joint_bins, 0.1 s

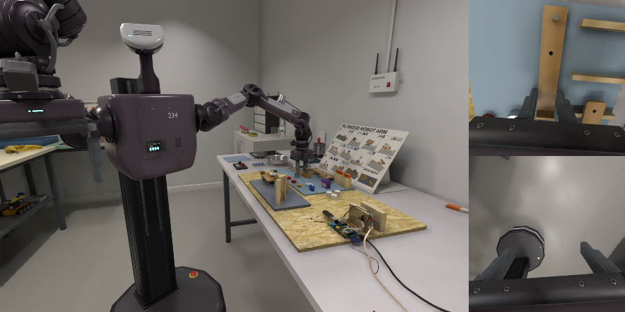R joints -12 139 27 106 -80 48 128, 425 -322 298, 0 0 -100, 0 -100 0, 110. L joints 24 111 -65 75 -56 28 38, 216 721 30, 0 0 -100, 50 87 0, 29. Torso joints 590. Base. Camera 847 -339 410, -72 66 -23, 68 73 -3

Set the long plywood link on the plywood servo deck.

128 128 128 128 128 128 128 255 129 133 130 133 125 129 129 2 128 128 128 128
